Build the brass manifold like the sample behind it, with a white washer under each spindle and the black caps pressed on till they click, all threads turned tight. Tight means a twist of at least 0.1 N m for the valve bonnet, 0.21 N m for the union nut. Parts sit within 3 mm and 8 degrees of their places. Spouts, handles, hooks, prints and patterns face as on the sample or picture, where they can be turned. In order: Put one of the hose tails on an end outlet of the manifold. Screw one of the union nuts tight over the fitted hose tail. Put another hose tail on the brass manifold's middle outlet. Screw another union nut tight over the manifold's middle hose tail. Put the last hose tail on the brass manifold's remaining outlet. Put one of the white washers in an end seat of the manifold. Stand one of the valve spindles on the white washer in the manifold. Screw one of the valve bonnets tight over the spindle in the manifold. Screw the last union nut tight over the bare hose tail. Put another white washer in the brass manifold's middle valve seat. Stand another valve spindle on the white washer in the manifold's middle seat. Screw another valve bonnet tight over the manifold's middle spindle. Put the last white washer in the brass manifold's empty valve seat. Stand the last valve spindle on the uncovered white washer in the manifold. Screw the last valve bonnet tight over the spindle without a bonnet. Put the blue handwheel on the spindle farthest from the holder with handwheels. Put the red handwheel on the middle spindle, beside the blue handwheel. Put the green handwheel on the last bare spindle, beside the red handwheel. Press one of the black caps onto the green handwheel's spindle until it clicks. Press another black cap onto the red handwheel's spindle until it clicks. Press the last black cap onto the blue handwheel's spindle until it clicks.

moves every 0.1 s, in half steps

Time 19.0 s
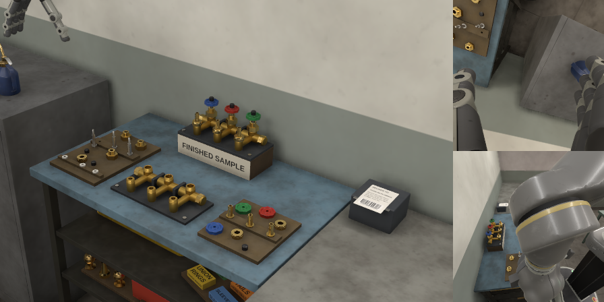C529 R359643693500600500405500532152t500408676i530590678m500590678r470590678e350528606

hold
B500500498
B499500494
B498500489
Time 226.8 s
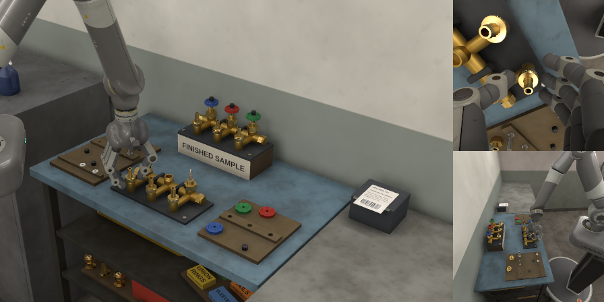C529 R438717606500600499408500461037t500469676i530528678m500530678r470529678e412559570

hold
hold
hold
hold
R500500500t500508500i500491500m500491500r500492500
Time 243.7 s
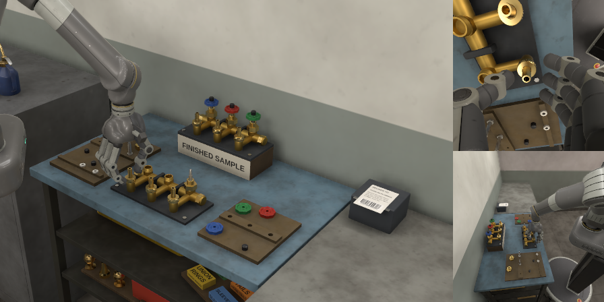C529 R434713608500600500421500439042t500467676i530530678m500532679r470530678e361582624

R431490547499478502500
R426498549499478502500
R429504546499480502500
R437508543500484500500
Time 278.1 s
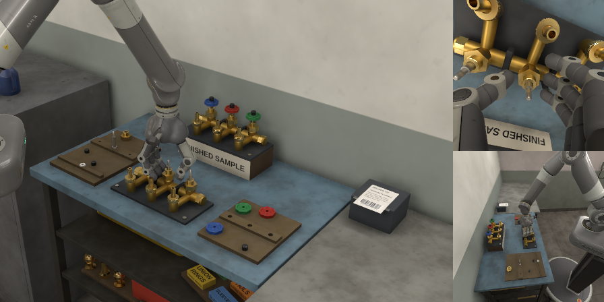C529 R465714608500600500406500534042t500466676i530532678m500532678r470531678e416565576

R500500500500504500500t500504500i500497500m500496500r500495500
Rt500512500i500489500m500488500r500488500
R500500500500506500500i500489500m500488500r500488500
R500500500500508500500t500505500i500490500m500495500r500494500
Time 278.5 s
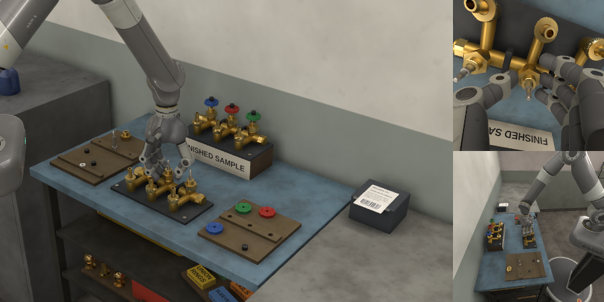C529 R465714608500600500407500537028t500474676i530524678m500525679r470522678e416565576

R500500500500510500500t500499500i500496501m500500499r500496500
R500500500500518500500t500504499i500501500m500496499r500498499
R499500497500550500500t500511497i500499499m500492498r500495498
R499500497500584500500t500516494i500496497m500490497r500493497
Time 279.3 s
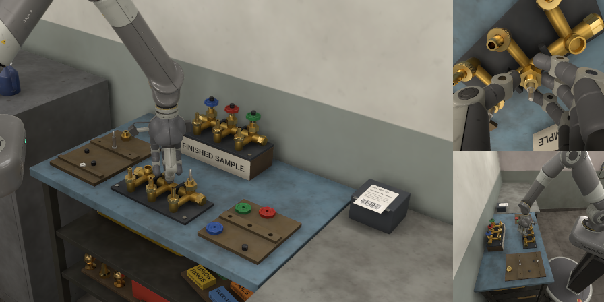C529 R465714607500600500488500599026t500478675i530514676m500527679r470512676e411565584

R498500499500600500500m500485496r500499500
R497500501500600500500m500484496
R497500501500598500500
R497500501498598499500e472512541
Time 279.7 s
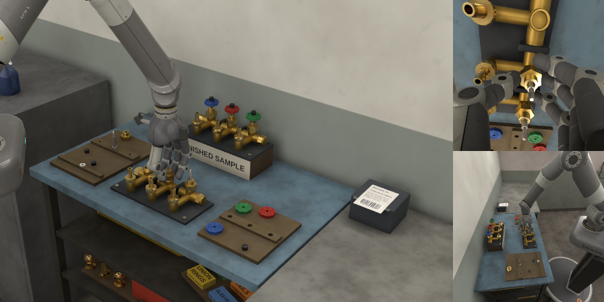C529 R464714607500600501561500579026t500478675i530514676m500527679r470511676e406566592

R499500502498600499500
R499500502500600500500
R499500502500598500500e473518543
R499500502499598502500
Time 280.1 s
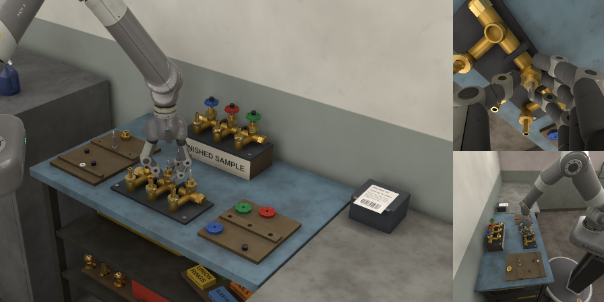C529 R464714608500600500599500514026t500478675i530514676m500527679r470511676e400570601

R499500502499598502500
R501500503500600500500
R501500503500600500500e471530545
R502500501500598500500
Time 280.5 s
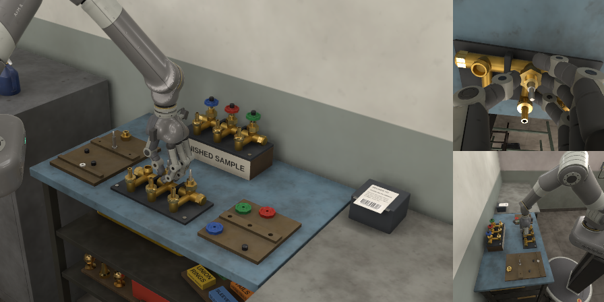C529 R464714608500600500580500440026t500478675i530514676m500527679r470511676e394575611

R502500501500598500500
R502500501500600500500
R502500501500600500500e476542542
R503500499502598501500
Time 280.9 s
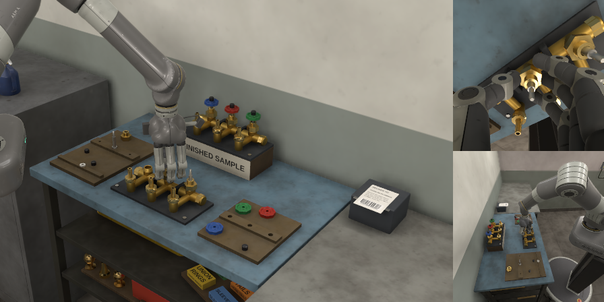C529 R465714609500600500516500401026t500478675i530514676m500527679r470511675e388583620

R503500499502598501500
R503500499500600500500e476548536
R501500498500598500500
R501500498500592500500
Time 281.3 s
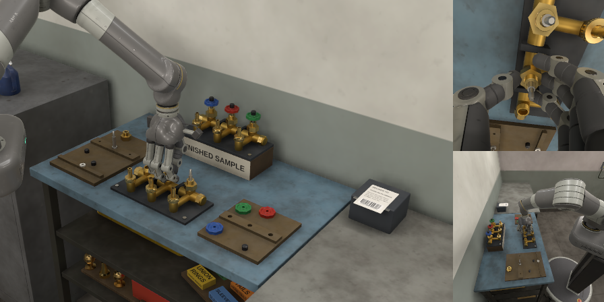C529 R465714608500600499443500418026t500478675i530514676m500527679r470511675e383594628

R501500498502556501500
R500500500502518501500
Rt500513496m500483495r500499500
hold
hold
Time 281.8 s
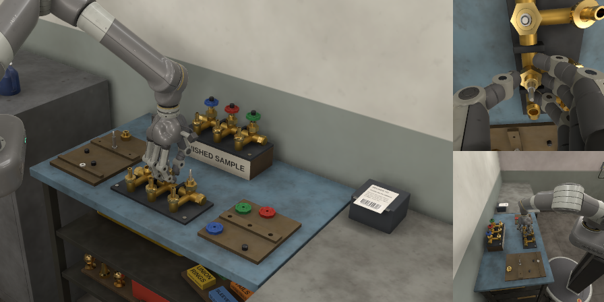C529 R465714608499600500430500428026t500478675i530514676m500527679r470510675e382597629

R498500499501500498500
Rt500506498m500491498
R500500500500496500500t500500499m500500501
R500500500500494500500t500499500i500502500m500502500r500502500
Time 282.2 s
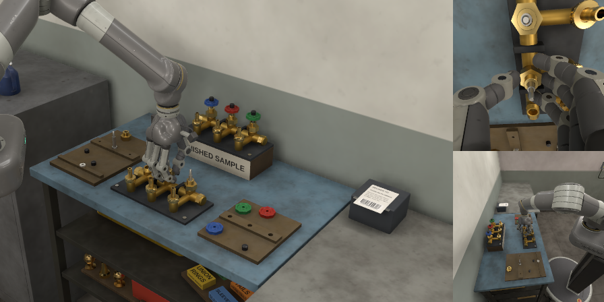C529 R465714608500600500431500427029t500477676i530514676m500528680r470510675e382596629

R500500500500494500500t500498500i500503500m500503500r500504500
R498498499500488500500t500497500i500505500m500503499r500505500
R498496499500480500500t500492500i500511501m500506499r500514501
R499490497500458500500t500490500i500513502r500516502
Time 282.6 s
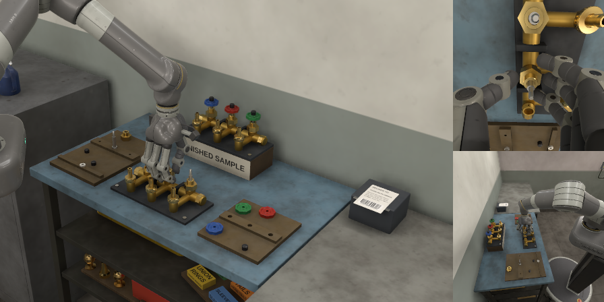C529 R465714608500600500438500421035t500473676i530520676m500532679r470517676e382595628

R501482498500424500500t500493500i500511502m500501499r500514502e510456474
R501484498500402500500i500507501m500498499e515448465
R499492497500396500500r500504501e521448461
R498498499500394500500e524452460
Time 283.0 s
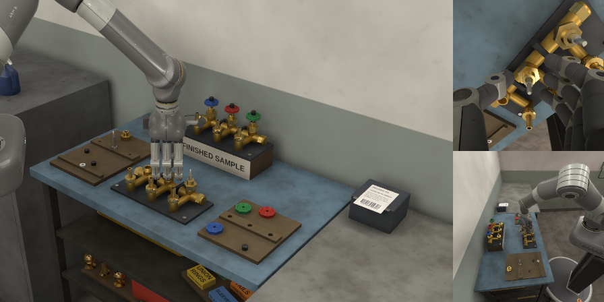C529 R465711608500600500513500401043t500467676i530531678m500533678r470530678e386584621

R498498499500394500500i500501500
R499498497500394500500r500501500
R499498497500396500500e527466457
R500500500500396500500
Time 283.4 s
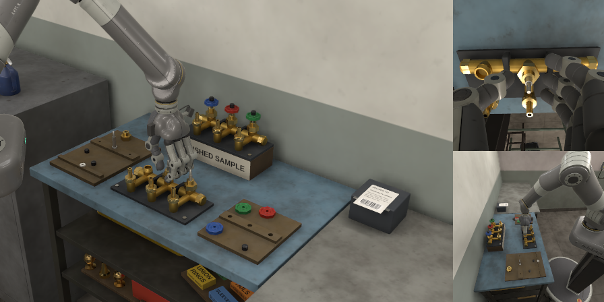C529 R465711608500600500581499442043t500466676i530531678m500532678r470531678e392575611

R500500500500396500500
R501498498500396500500
R501498498499396502500e527478461
R500500500499396502500
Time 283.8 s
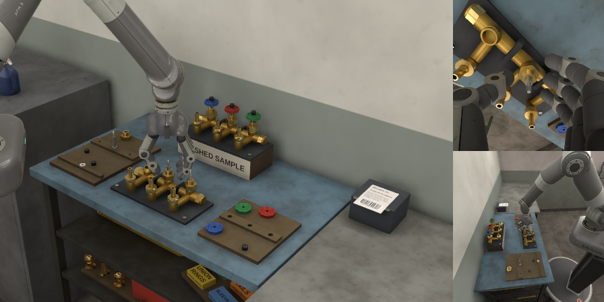C529 R465711608500600500600500509043t500466676i530531678m500532678r470532678e398569602

R500502500500396500500
R500500500502396501500e523486462
R501498498500396500500
R500498500500396500500
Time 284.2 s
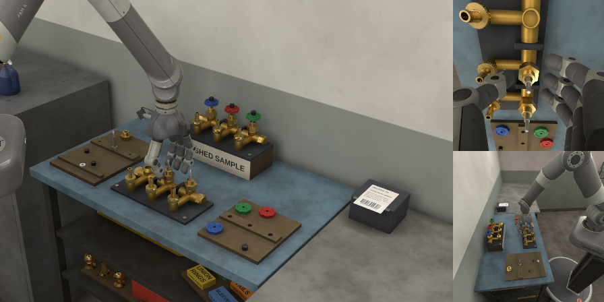C529 R465711608500600500553500585043t500466676i530531678m500532678r470532678e403566593

R500500500499396502500
R501500498500394500500
R500500500500396500500e521494467
R500500500500396500500
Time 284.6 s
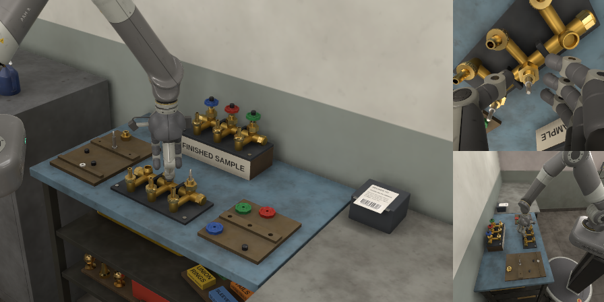C529 R465711608500600500484500599043t500466676i530531678m500532678r470532678e409564585

R500500500500396500500
R501500498500396500500e520498469
R500498500500396500500
R499500502500396500500
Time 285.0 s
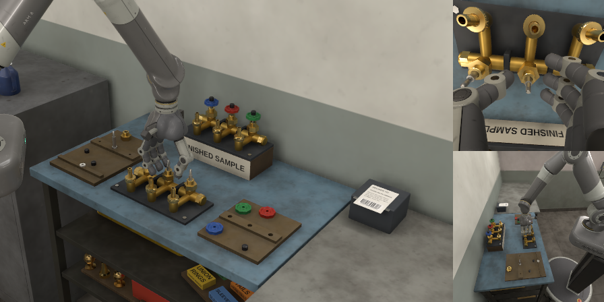C529 R465711608500600500412500547043t500466676i530531678m500532678r470532678e413563577

R500500500500396500500
R501500498499396502500e519502471
R500502500499396502500
R499506502500410500500
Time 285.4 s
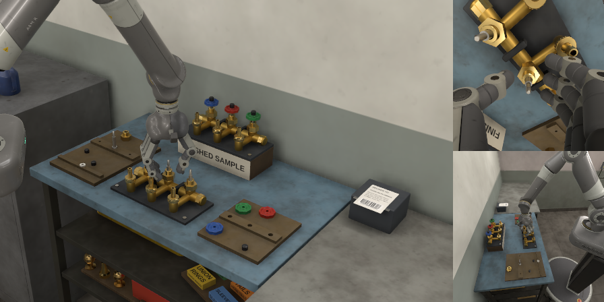C529 R465711608500600499405500469043t500466676i530531678m500532678r470532678e418564570

R500510500500432500500e528510464
R497512497500448500500e542518443
R499514497502454501500e551528425
R501510498502458501500e553534421
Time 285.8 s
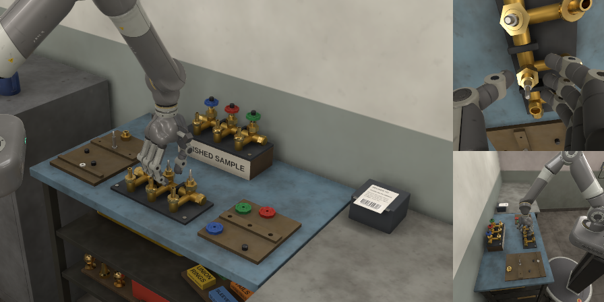C529 R464714608500600499423500436043t500466676i530531678m500532678r470532678e427568559

R502504501502476501500e535524447
hold
R499500502500500500500
hold
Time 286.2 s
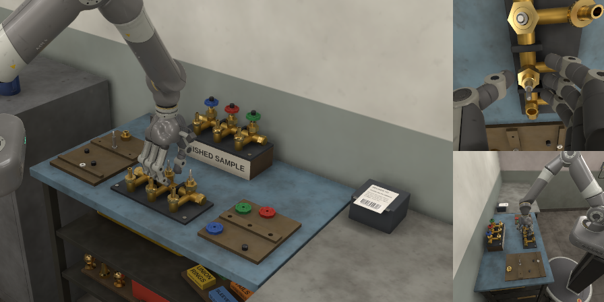C529 R465714608500600500430500428043t500466676i530531678m500532678r470532678e431571552

Rt500504500i500496500m500496500r500496500
R500500500500502500500t500512500i500489500m500488500r500488500e502502494
R500500500500504500500t500512500i500488500r500488500e505506491
R501500498500506500500t500502500i500499500m500499500r500499500e506506489
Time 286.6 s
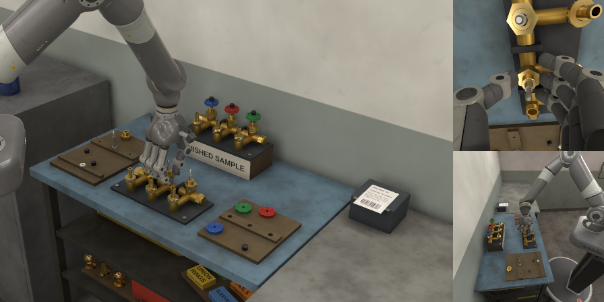C529 R465714608500600500429500430028t500474676i530522678m500525679r470521678e431571551

R500500500500506500500t500506497i500499499m500497498r500499499e505504491
R500502500500508500500t500513494i500497498m500493497r500496498e501502496
R501500498500518500500t500518493i500492497m500490497r500492497e499498504
R501498498500552500500
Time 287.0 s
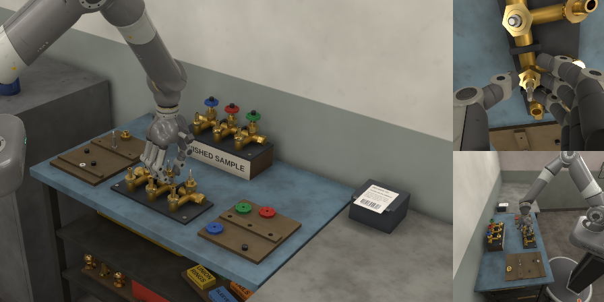C529 R465714608500600500423500436027t500476675i530519676m500526678r470519676e432572551

R500500496500584500500t500517494i500495499m500488497r500495499
R500498496500598500500i500497500m500486497
R500498496500602500500m500486496
R499500497500602500500i500498500m500484496r500498500
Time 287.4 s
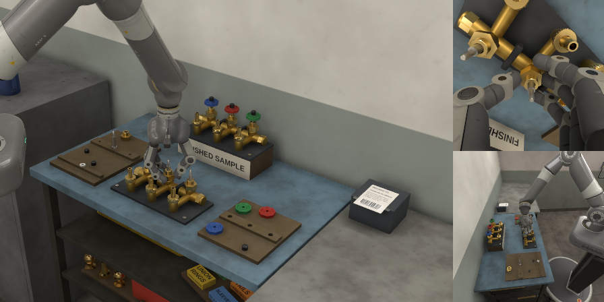C529 R466714608500600500401499511026t500478675i530514675m500527678r470514675e429569556

R497500497498602499500
R497498497498602499500
R496498499500600500500t500515495i500499500r500499500
R496500499501598498500
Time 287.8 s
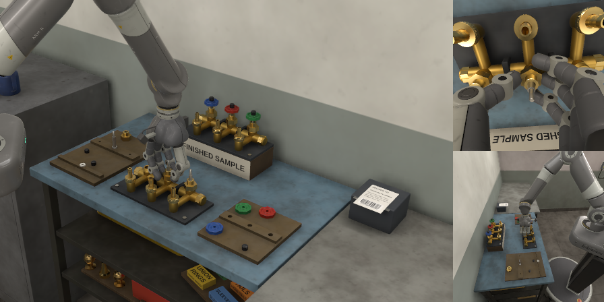C529 R465714607499600500437499578026t500478675i530513675m500527678r470513675e425567562

R496498499498600499500
R497498501498600499500t500516495i500499500m500481495r500499500
R497500501500600500500
R497500501500598500500
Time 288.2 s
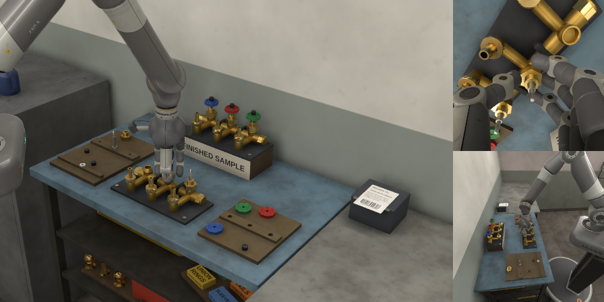C529 R465714607499600501510499600026t500479676i530512675m500528679r470512675e421565569

R497500501498598499500
R499500504498600499500t500513495m500484496
R499500504500600500500t500512495i500501500m500485496r500501500
R499500504500600500500t500511496i500502501m500484496r500502501
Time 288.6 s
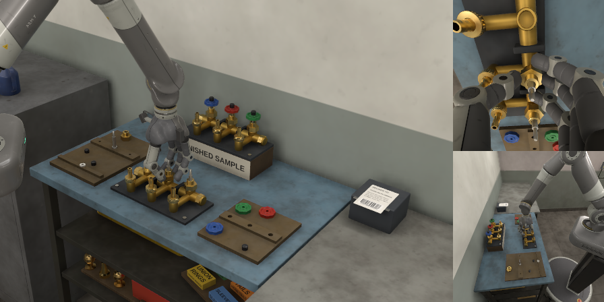C529 R464714607500600501577500564026t500478676i530512675m500528679r470512675e416564576

R499500504500600500500t500510496
R501500503498600499500
R501500503500598500500r500501500
R501500503500598500500
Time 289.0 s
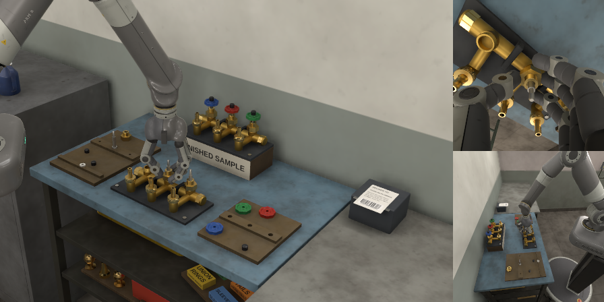C529 R464714608500600500600500492026t500478676i530514676m500527679r470514676e412565583

R501500503499600502500
R501500503500600500500
R501500503500600500500
R502500501500598500500
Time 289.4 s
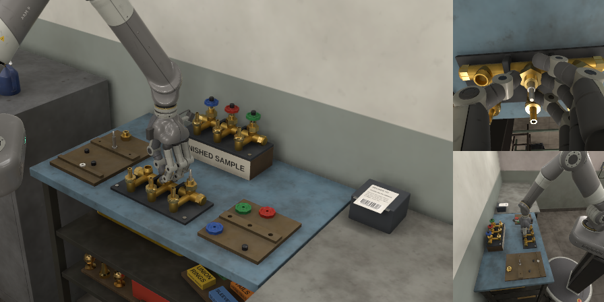C529 R464714608500600500572500431026t500478676i530514676m500527679r470514676e407566592

R502500501500596500500t500512496i500499500m500483495r500499500
R502500501500586500500e477516538
R502500501500572500500
R502500501500556500500
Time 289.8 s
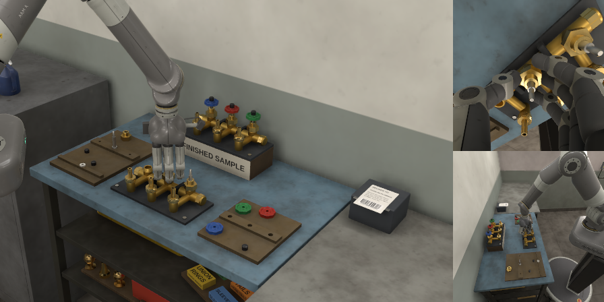C529 R465714609500600500509500400026t500478676i530513676m500527679r470513676e402569600

R501500498500542500500
R501500498500534500500t500511496i500501500m500485496r500501500
R501500498500528500500
R501500498500526500500
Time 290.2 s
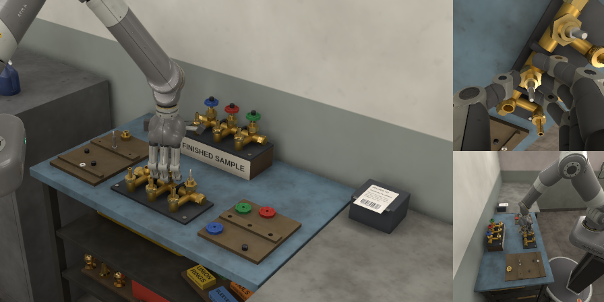C529 R465714609500600500483500401026t500478676i530513676m500527679r470514676e400571603

R500500500500526500500t500510496
R500500500500526500500t500511496m500484495
R501500498500528500500
R501500498500528500500
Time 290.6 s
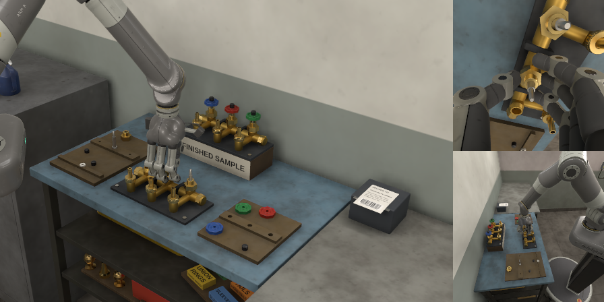C529 R465714609500600500462500407026t500478676i530514676m500527679r470514676e398572605

R501500498500526500500r500499500
R500500500500526500500
R501500498502526501500t500512496
R501500498503520499500
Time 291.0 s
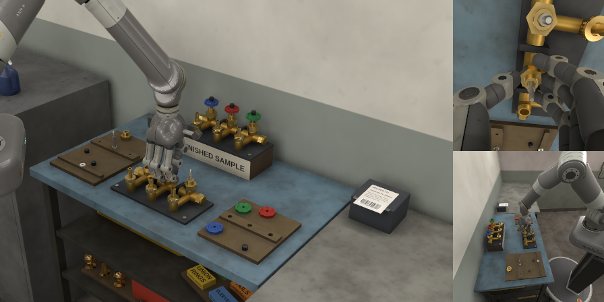C529 R465714609500600500448500415027t500477676i530514676m500528679r470513676e397574607

R500500500498490499500m500484496
hold
Rm500482495
R498500499
hold
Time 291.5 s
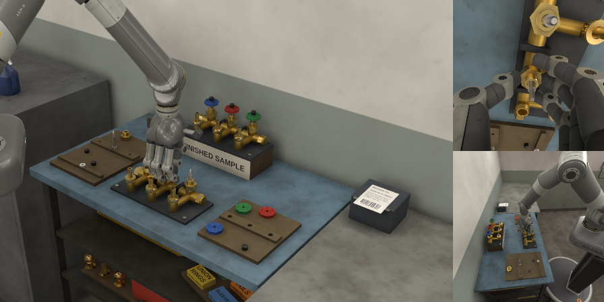C529 R465714609500600499452499412027t500478676i530514676m500528679r470513676e397574607

R498500499502506501500t500511496m500483495r500501500
R499500497502514501500
R499500497502516501500t500510497m500485496
R499500497502516501500m500483495
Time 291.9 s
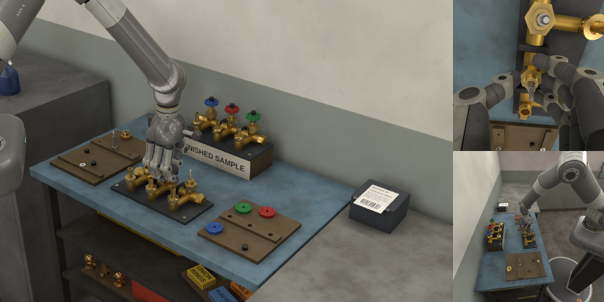C529 R465714609500600500446500416028t500477676i530514676m500528679r470514676e397574608

R499500497502514501500t500512496
Rm500484496
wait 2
R501500498500504500500t500506498m500492498
R499500497500506500500t500499500m500499500
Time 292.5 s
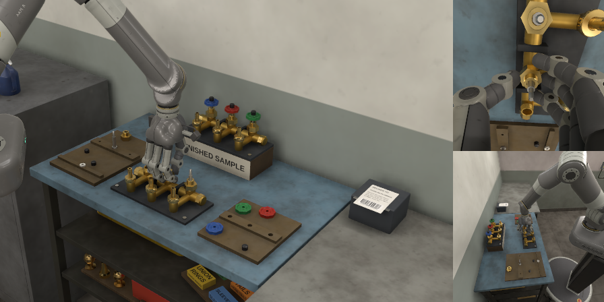C529 R465714609500600501442500419029t500476677i530514676m500529679r470514676e397574608

Rt500498500i500502500m500501500r500502500
R501500498t500498500i500503500m500503500r500503500
Rt500497499i500505500m500504499r500505500
R502498501t500493499i500511501m500507499r500511501
